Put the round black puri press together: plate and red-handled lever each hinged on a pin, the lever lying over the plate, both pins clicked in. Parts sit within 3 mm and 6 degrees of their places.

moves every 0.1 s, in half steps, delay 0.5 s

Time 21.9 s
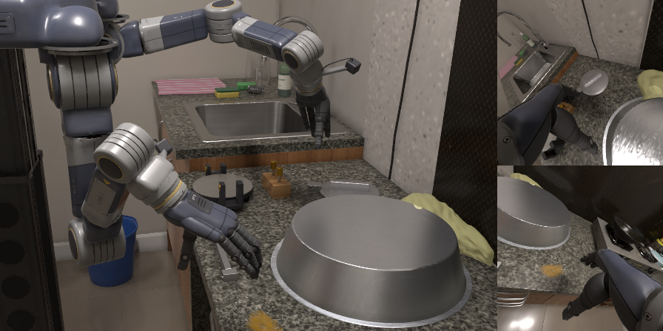C521 R490617435509599508599491489096t515488623i521606624m504606625r487607622l472604602e430626471 L546600550509599487473490404096t515512623i522395624m504394625r487407623l472401605e486538592

Lr500500498l500499496
Lr500500498l500499497
Ri501500500r500494501l500499500 Lr500500498l500499497
Ri502500500m501500500r500467498l502482507 Lr500500498
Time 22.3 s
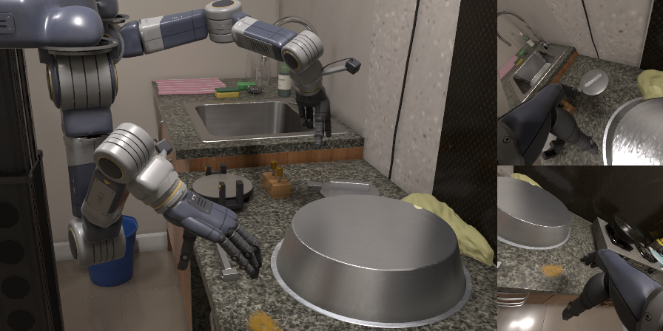C521 R490617435509599508599491489096t515488623i521606624m504606625r487607622l472604602e430626471 L546600550509599487473490404096t515512623i524395624m506394625r490460571l479462565e486538592

Rm502500500r502439474l505451500
Rm502500500r502447453l507439474 Lr500499499
Ri501500500r504473453l505459452
Rr502494475l503487463
Rr500499492l500500483
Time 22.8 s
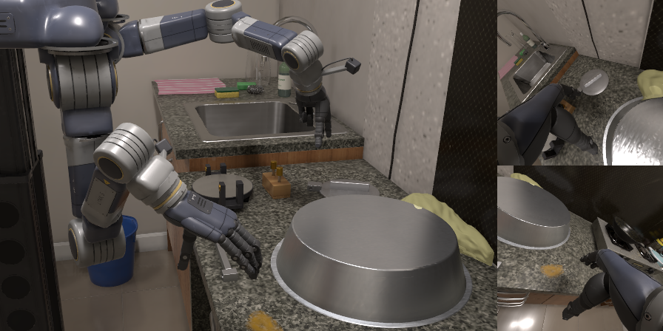C521 R490617435509599508599491489096t515488623i522605624m504606625r487593623l472599605e430626471 L546600550509599487473490404096t515512623i524395624m506394625r490460567l478461560e486538592

Rr500500495l500501494
L499502506500500498500t500493501i500511501m500508500
Rr500500498 L502510514499498494500t500488501i500515501m500512500
Rr500500499 L508524531498496484500t500487501i500513500m500512500
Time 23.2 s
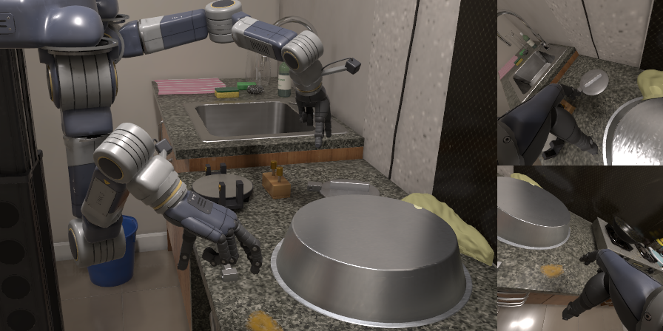C521 R490617435509599508599491489096t515488623i524605624m506606625r490540571l478538565e430626471 L546600550509599487473490404096t515512623i524395624m506394625r490460566l478461560e486538592

L518540553498494469500t500488500i500511500m500512500
L524552569497492459500t500487500i500512500m500512500
L528564582496492453500t500488500i500512500m500512500e480530566
L532568587495492455500t500488500i500505500m500512500e479532558
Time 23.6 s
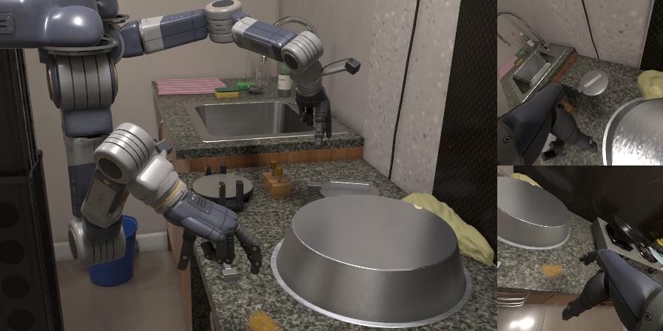C521 R490617435509599508599491489096t515488623i524605624m506606625r490540567l478539559e430626471 L546601551511598487473490404087t515505624i524406626m506401625r490460566l478461560e486539593

L534570587496492465500t500496500i500505500m500505500e482540544
L538568585500492482500t500497500m500505500
L540566585504494499500t500497500
L540564584505496511500i500502500r500500499
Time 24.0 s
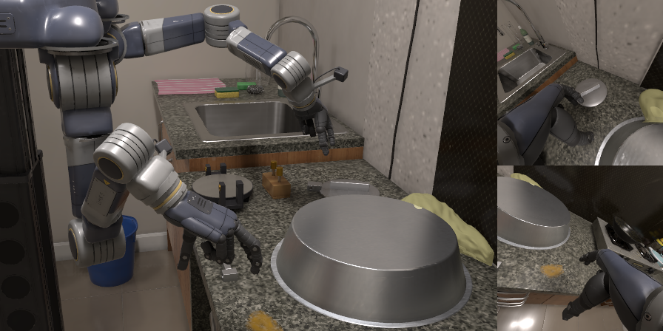C521 R490617435509599508599491489096t515488623i524605624m506606625r490540566l478539559e430626471 L553612565539591486477495403055t515489624i524421625m506417625r490460566l478461560e483544606

L537556577506496515500t500499500i500501500e506536487
L529544562506496515500t500499500e509526479
L519528541503498510500i500499500
L509516521501500506500
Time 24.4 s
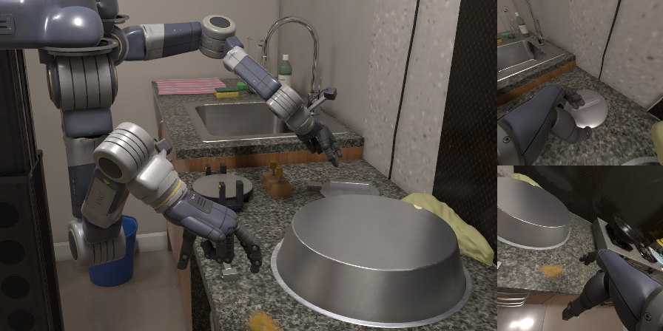C521 R490616435510599508599491489096t515488623i524605624m506606625r490540566l478539559e430626471 L562627583553584488481498402043t515483624i524425625m506425625r490460566l478461560e480553613

L503504508
hold
hold
hold
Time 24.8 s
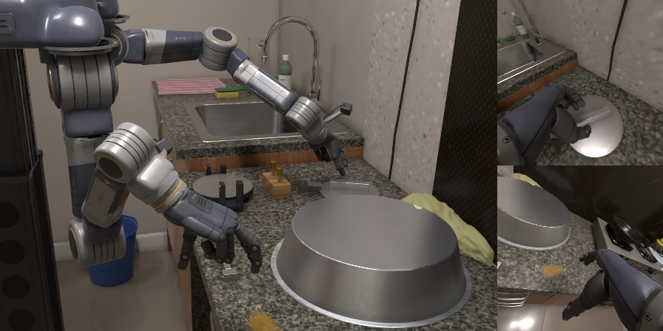C521 R490617435509599508599491489096t515488623i524605624m506606625r490540566l478539559e430626471 L569638597544589492483499401040t515481624i524426625m506426625r490460566l478461560e481559611

hold
L496498500
hold
L496496501r500500501
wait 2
L500508500t500497500i500504500m501503500
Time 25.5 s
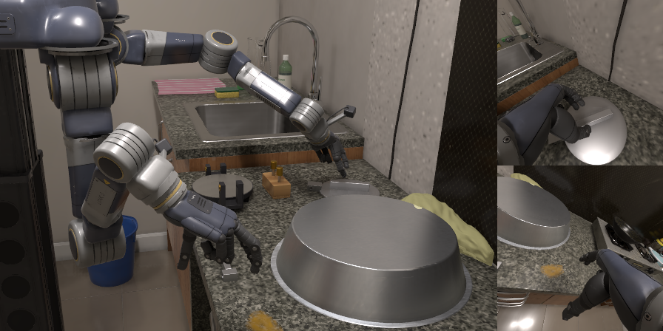C521 R490617435509599508599491489096t515488623i524605624m506606625r490540566l478539559e430626471 L569639598543590492483500401040t515481624i524425625m506426625r490460566l478461560e481560610

L504520499t500495500i500505500m501505500
L506528497t500495500i500505500m500505500
L508532497t500495500i500505500m500505500
L508532499t500496500i500505500m500505500
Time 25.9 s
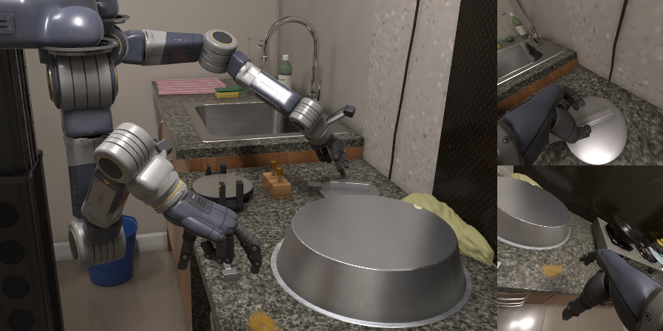C521 R490617435510599508599491489096t515488623i524605624m506606625r490540566l478539559e430626471 L569638598543590492483500401040t515481624i524425625m506426625r490460566l478461560e481560610

L506528499t500496500i500506500m500505500
L504520499t500495500i500506500m500505500
L502514498t500495500i500506500m500505500
L500506500t500495500i500506500m500505500
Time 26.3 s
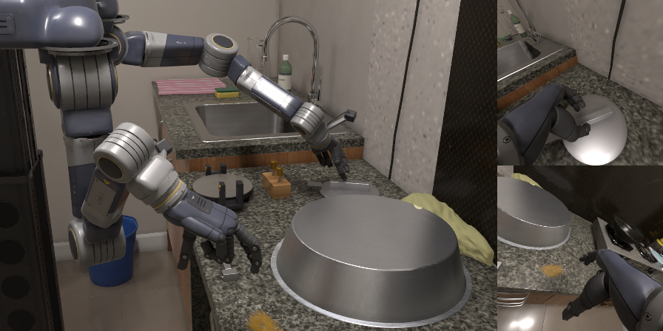C521 R490617435510599508599491489096t515488623i524605624m506606625r490540566l478539559e430626471 L570643598543590492483500401030t515476625i524431625m506431625r490460566l478461560e482564607

L498502500500500498500t499500500i499500500m500505500
Lt500495499i499503499m500501500
Lt501487496i499506498m499503498r500500498l501500498
Lt502479493i499510496m499506496r500500497
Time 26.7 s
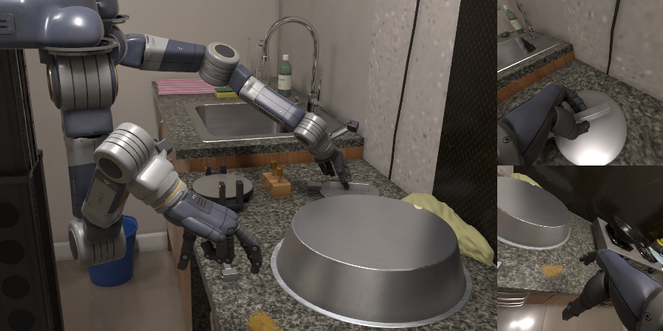C521 R490617435510599508599491489096t515488623i524605624m506606625r490540566l478539559e430626471 L572649597543590492483500401018t515471625i524438626m506437625r490460566l478461560e482568604

Lt502479492i498510496m499508496r500500497l501500497
Lt502479493i498511496m500509497r500500497
L496498500t502480493r500500497l501500497
L496486500r500500497e504488500
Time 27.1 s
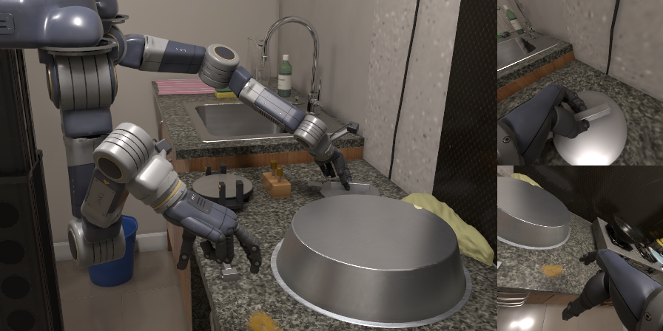C521 R490617435510599508599491489096t515488623i524605624m506606625r490540566l478539559e430626471 L573649597544590493483500401015t515470625i524440626m507440625r490460566l478461560e482569603

L494468499t501483494i498509497m499507497r500500497l500500498e503472510
L482434502500506500500t502485495m499506497r500500497l500500498
L460410501502514500500t503483494m499508496l500499498
Re500498500 L434404500502524498500t503481494i498510497m499509496r500499498l500499498e463422584
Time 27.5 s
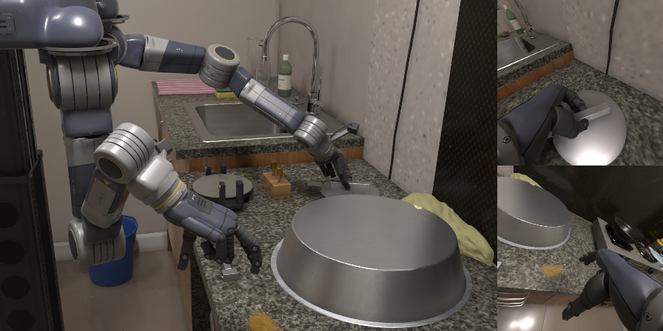C521 R490617435509599508599491489096t515488623i524605624m506606625r490540566l478539559e430626471 L573649597544590493483500401013t515468624i524441625m507441625r490460562l479461556e482569603

L414414497502532498500t503480493e445420590
L396434497504540499500i499511496m500509496l500499499e433430588
L384454496504546497500i499511496r499499499e419438585
L376472495504552497500e408448579
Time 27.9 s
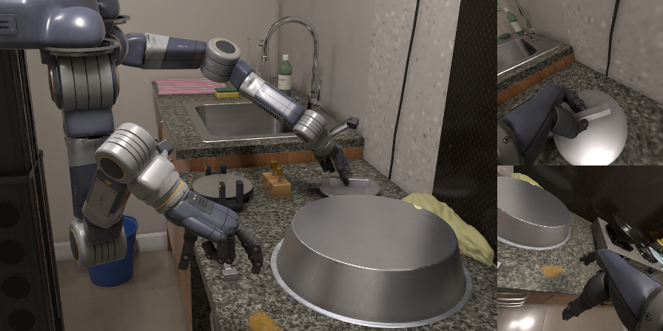C521 R490617435509599508599492489096t515488623i524605624m506606625r490540566l478539559e430626471 L570641597543590491480500402013t514468624i523441625m506440625r490460559l479461553e480559612

L372482492504554499500e401460570
L370490490502554498500t504480493r500499499l500499499e385490570
L370492490502554496500e369498567
L370496490502552496500e367494550
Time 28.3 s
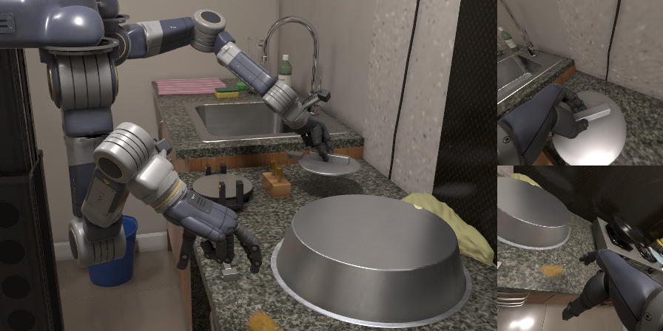C521 R490616435509599508599491489096t515488623i524605624m506606625r490540566l478539559e430626471 L551625596541590483456504410013t514468624i524441626m506440625r491459557l479459552e466543631

L372496490502550496500e361488535
L374498491500546496500e356490521
L376500491500540496500e356492505
L404520490500530498500
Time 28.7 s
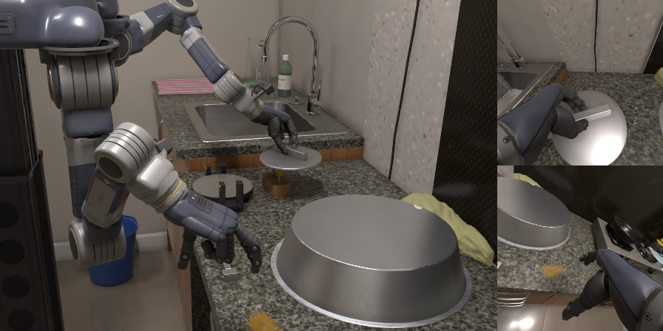C521 R490616436509599508599491489096t515488623i524605624m506606625r490540566l478539559e430626471 L523623595534590471425507434013t514468624i524441626m507440625r490458556l478458551e441539647

L442542493500520498500
L474548497500510500500
L492540499
L498522500t505480493r500499500
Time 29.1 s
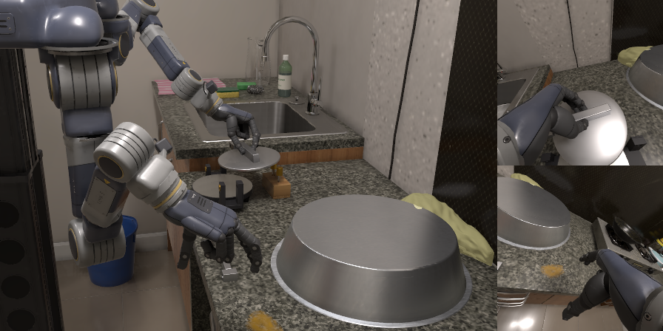C521 R490616436509599508599491489096t515488623i524605624m506606625r490540566l478539559e430626471 L495623593525589462407511465013t515468624i524441626m507440625r490458556l478458551e410538652

hold
hold
hold
hold
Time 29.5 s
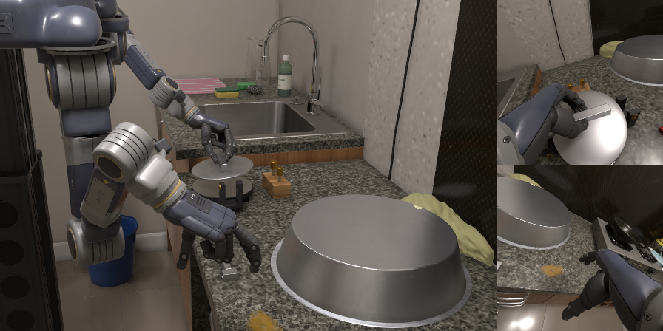C521 R490616436509599508599491489096t515488623i524605624m506606625r490540566l478539559e430626471 L484631592521589460403512477013t515468624i524441626m507440625r490458556l478458550e400549652

L500502500502496496500
L502506500505494495500
L500508498
L498506498
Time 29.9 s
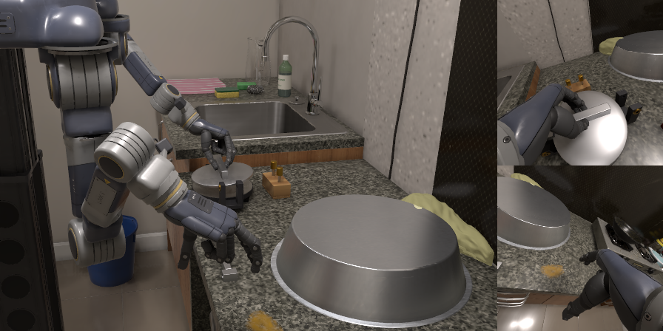C521 R490616436510599508599491489096t515488623i524605624m506606625r490540566l478539559e430626471 L484633592521589460403512477013t516469624i524441626m507440625r490457556l478458550e400550652

L496506498
L496506500
L496504500
L494500499
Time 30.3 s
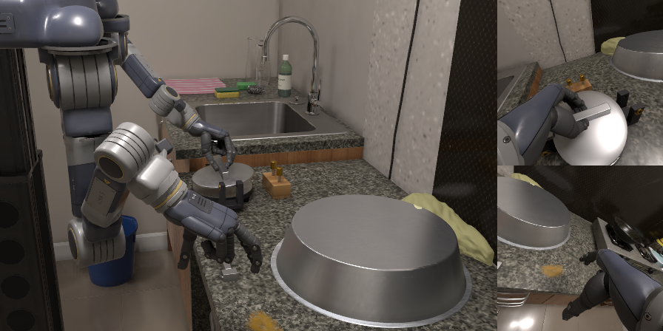C521 R490616436509599508599491489096t515488623i524605624m506606625r490540566l478539559e430626471 L485635592524589462404514474013t516469624i524441626m507441625r490457556l478458550e398555651

L490498497
L489498495
L492500497500500502500
L498502500499500506500
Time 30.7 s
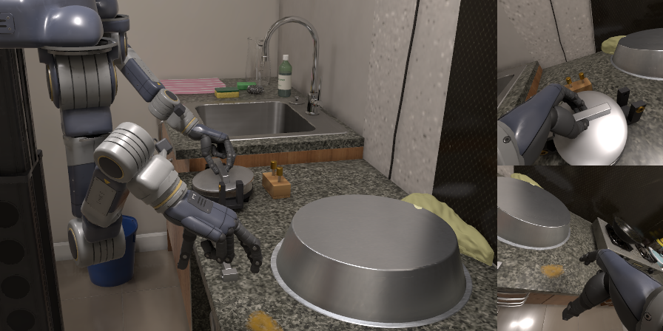C521 R490616436509599508599491489096t515488623i524605624m506606625r490540566l478539559e430626471 L485637592524589462404514474013t516469624i524441626m507441625r490457556l478458550e398557651

L504504502497500510500m499510495
L508506501497500512500
L508506501497500512500
L506506501499498510500
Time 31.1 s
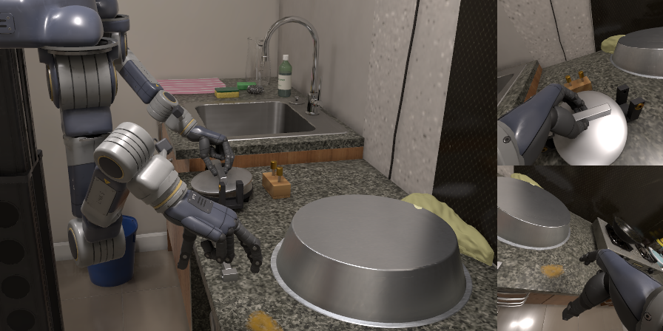C521 R490616436509599508599491489096t515488623i524605624m506606625r490540566l478539559e430626471 L483638591524589462404514474013t515468624i524441626m507440625r490457556l478458550e397558651

L502502500499498506500
L498500500
hold
hold
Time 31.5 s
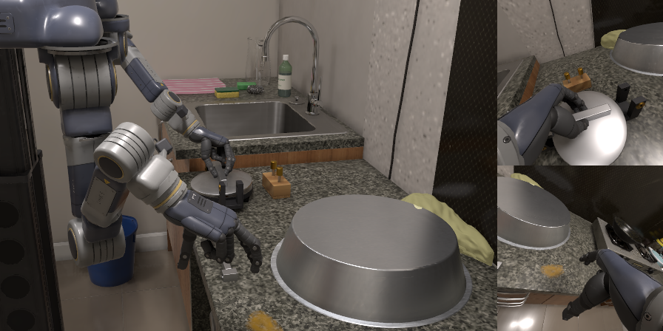C521 R490616436509599508599491489096t515488623i524605624m506606625r490540566l478539559e430626471 L484640592517590460404506474013t515469624i524441626m507440625r490457556l478458550e406553652

hold
hold
hold
L498498498
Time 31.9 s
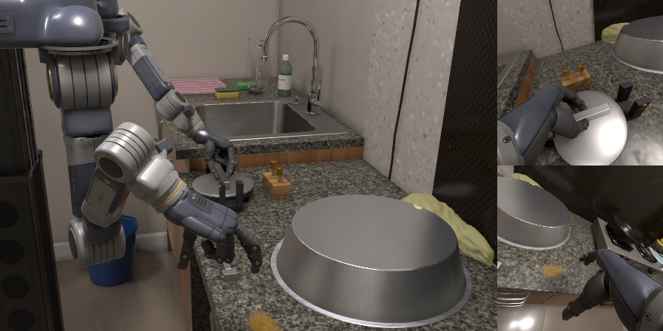C521 R490616436510599508599491489096t515488623i524605624m506606625r490540566l478539559e430626471 L485641592513590460404503474013t516469624i524441626m507441625r490457556l478458550e409552653

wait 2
R501500512502494498500t500504501i500493501m500496500 L498502498t503485496i498508497m499507497
R504502531506488497500t500512501i500485501m500488500 Lt501495499i499503499m500502499
R511504558513476494500i500486500m500488500 Lt500501500i500499500m500499500
R517506579518464488500t500513500i500489500m500488500 Lt500502500i500498500m500498500
R519508591520456484500t500512500i500488500m500488500 L498500500t500503500i500497500m500497500
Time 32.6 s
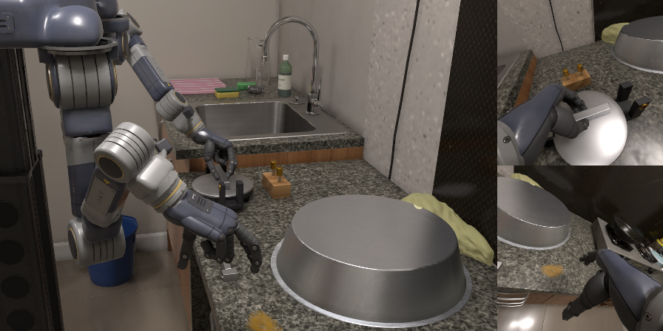C521 R490616436510599508599491489096t515488623i524605624m506606625r490540566l478539559e430626471 L485641592514590460404503474013t516469624i524441626m507441625r490457556l478458550e409552653

R519508595521452480500t500513500i500488500m500488500 L498496502t500504500i500496500m500496500
R517506591521450476500t500513500i500494500m500488500 L496484503t500504500i500494500m500493501r500502503l500502504e504476500
R518506587521450474500t500504500i500495500m500495500 L495468505500502500500t500501500m500495500r500502506l500501503
R518506583520452472500t500503500m500495500 L498452516498506498500m500498500r500500505l501502505
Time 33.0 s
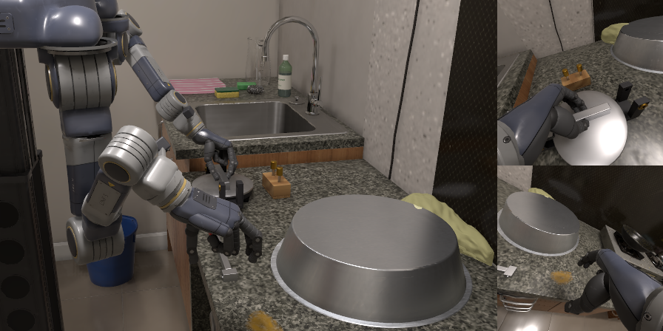C521 R492617448512598518599486506075t515501624i524589625m506593625r490540566l478539559e428626475 L485642591514590459404503474016t515471625i524439626m506439625r490457556l478458550e409552653

R516508581520454470500t500498500i500499500m500499500 L504442531495514495500r500500503
R514508580518454468500t500505500i500498500m500497500r500501499 L511454544489530491500r500500502l500500502
R515506578514454465500t500503500i500499500r500501500 L515472554486546486500r500500502l500500502
R517506579511456463500t500505499i500497499m500497499 L517488557486552484500r500500502
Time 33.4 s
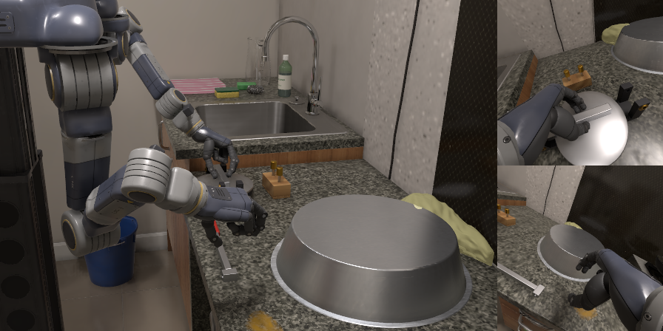C521 R497619469517591538587468538048t515516624i524578625m506579625r490540566l478539559e424625482 L485638593513591460403502474026t515474625i524433626m506433625r490459559l478460553e410547653

R516508581509456463500t500501500i500501500m500499500 L515496554486556484500r500500502l500500502
R517508579507458461500t500499500 L516506548490558485500l500500502
R517506579507458459500m500501500 L515514544494558485500r500501501
R517506579503460458500 L513526540500556486500r500501501
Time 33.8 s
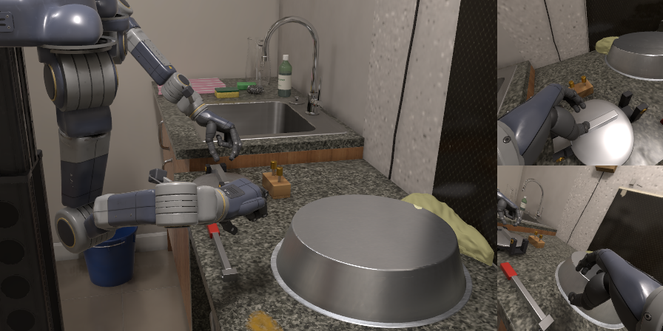C521 R501620487521580556559444558042t515518624i524575625m506576625r490540566l478539559e422625482 L487629601509587451400508495026t515474625i524433626m506433625r490459563l478460557e401540651

R516506581501462458500 L512536536504554486500
R516506583497462457500 L509546525503544488500
R518506583495462455500e565500446 L506550517503532492500
R518504585493462455500e579494447 L501544508502516496500
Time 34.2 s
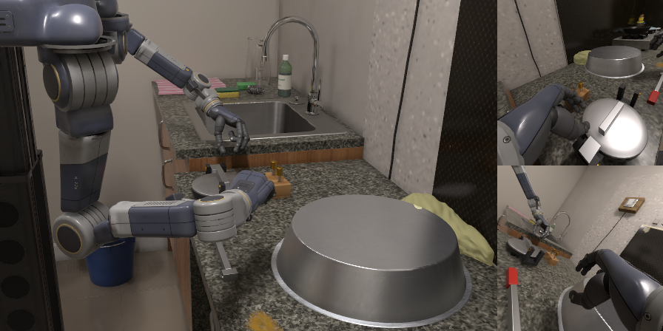C521 R505621506523570567518429568042t515518624i524575625m506575625r490541566l478539559e424625477 L491630613496582444409520535026t515474625i524433626m506433625r490459565l478461559e406553652

R518504585489462456500e590484459 L500534502
R517504589487462456500 L498518498
R519504593487462456500 L496504498500500500500
R520504597485464458500
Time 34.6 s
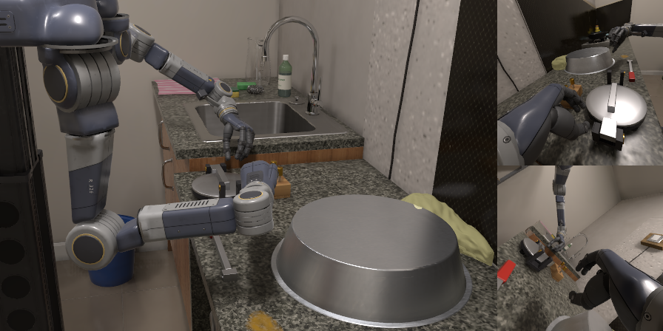C521 R510623525523564573475431568042t515518624i524576625m506575625r490541566l478539559e435625467 L493640619486584448427526563026t515474625i524433626m506433625r490460566l478461559e421564651

R522504601483464460500
R523504608481462459500
R525502610483462460500
R523502606484466466500e590418586
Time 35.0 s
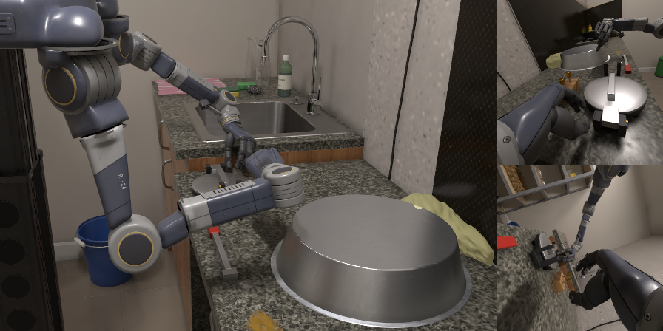C521 R514624545522564574436452560043t515518624i524576625m506575625r490541566l478539559e456620460 L493645620485585449429527565026t515474625i524433626m506433625r490460566l478461559e423567651

R521502595485472472500e567420591 L498498498
R514500570490482481500e539440575
R507498541496490487500
R504498515499496494500
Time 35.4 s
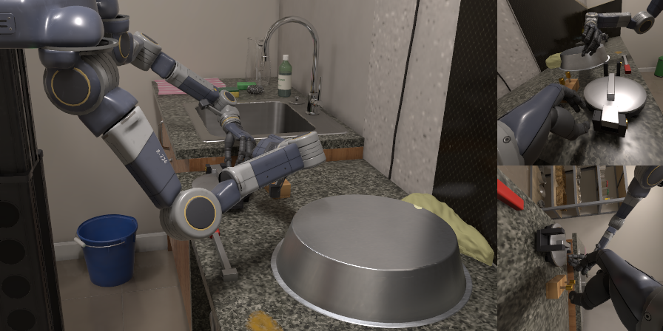C521 R519626569521567571411482542043t515518624i524576625m506575625r490541566l478539559e480606471 L493645620485585449429527565026t515474625i524433626m506433625r490460566l478461559e423567651

L499498496
hold
hold
hold
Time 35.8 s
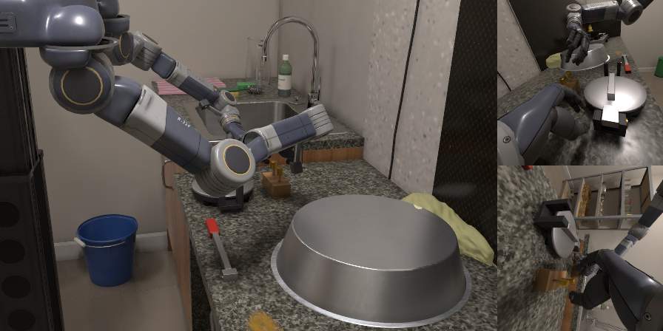C521 R523627585520570569404499529043t515518624i524576625m506575625r490541566l478539559e490593486 L493645620485584449429527565026t515474625i524433626m506433625r490460566l478461559e423567651

R496498500
R498502500t500505500i500495500m500496500
R500512502
R499520506i500495500m500496500
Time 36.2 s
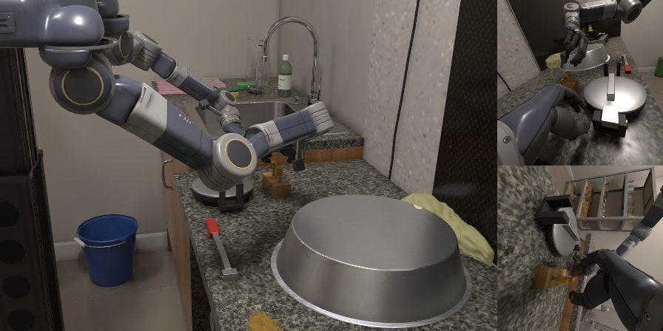C521 R523627585520569569404500528043t515518624i524576625m506575625r490541566l478539559e491593487 L493645620485585449429527565026t515474625i524433626m506433625r490460566l478461559e423567651

R501526510t500504500i500495500m500496500
R501528512i500495500m500496500
R501526510t500504500i500495500m500496500
R501522508t500504500i500495500m500496500
R500516504t500504500i500495500m500496500
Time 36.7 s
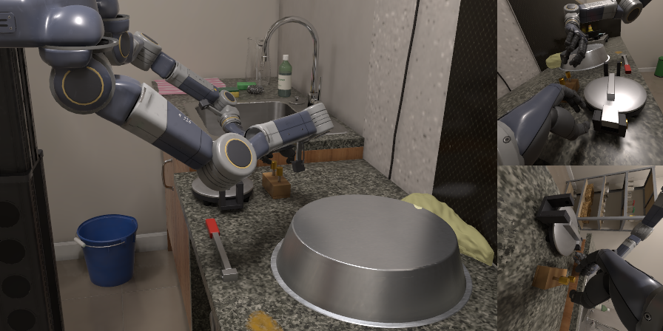C521 R523628586520569569404500528034t515522624i524571625m506572625r490541566l478539559e490593489 L493645620485584449429527565026t515474625i524433626m506433625r490460566l478461559e423567651

R498508502t500504500i500495500m500496500
Rt500504500i500494500m500496500
Rt500504500i500494500m500496500
Rt500499500i500499499m500496500
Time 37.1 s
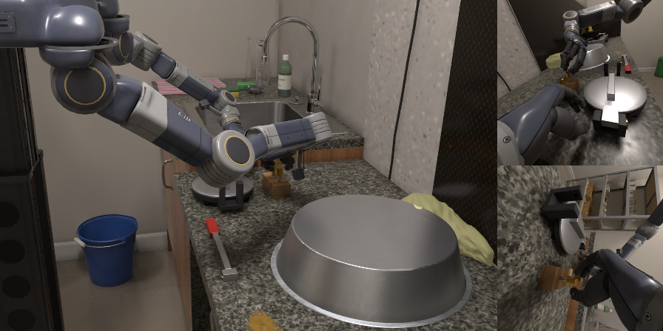C521 R524635589520569569404500528025t515526624i524565626m506567625r490541566l478539559e489593493 L493645620485584449429527565026t515474625i524433626m506433625r490460566l478461559e423567651

Rm500496500
Rm500495500
Rm500495500
Rt500507499i499498500m500499499
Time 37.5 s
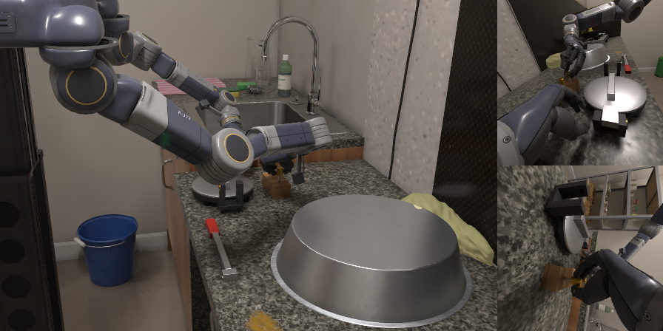C521 R524636590520569569404500528015t515530624i524559626m506562625r490541566l478539559e489592494 L493645620485585449429527565026t515474625i524433626m506433625r490460566l478461559e423567651

R499490496t501514496i499495498m500497497r500500497l501500498
R498476498t501520494i499493498m500494496
R498456498t500514496i499494498m500494497r500500497l501501497
R496436498m500493497r500500497
